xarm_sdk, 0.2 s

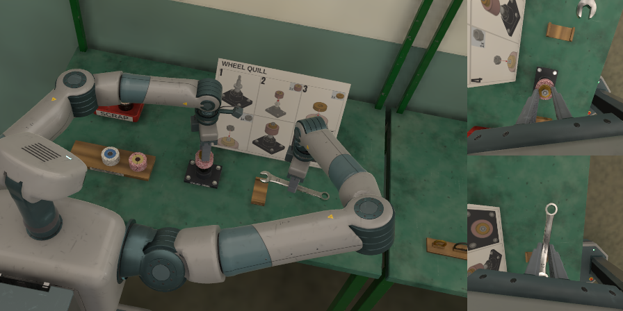R 488 -518 137, 0 0 -100, -98 18 0, 17. L 552 -239 131, 0 0 -100, -95 -31 0, 32. Base. Camera -379 -376 1442, 58 3 -81, 17 -98 8
right.set_servo_cartesian([488.1, -518.2, 136.7, -179.8, 0.2, -100.2])
right.set_gripper_position(114)
left.set_servo_cartesian([551.5, -239.1, 130.6, 179.8, 0.0, -71.7])
left.set_gripper_position(214)
base.move(0.0, 0.0, 0.0)

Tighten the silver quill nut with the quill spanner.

right.set_servo_cartesian([488.4, -517.5, 136.7, -179.8, 0.2, -100.2])
right.set_gripper_position(61)
left.set_servo_cartesian([551.6, -239.0, 130.9, 180.0, 0.0, -72.1])
